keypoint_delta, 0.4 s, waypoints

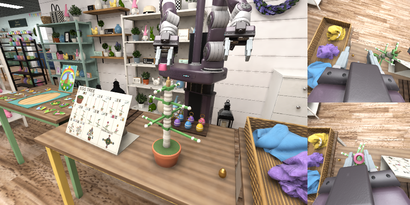R 34 76 583, -17 73 -67, -97 -2 23, 32. L 286 44 546, -29 67 -68, -92 0 39, 56. Base. Camera 1269, 0 36 93, 100 1 0

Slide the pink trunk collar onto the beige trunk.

R511497468481508516544510500 L499500499501501501501501501 B500500500
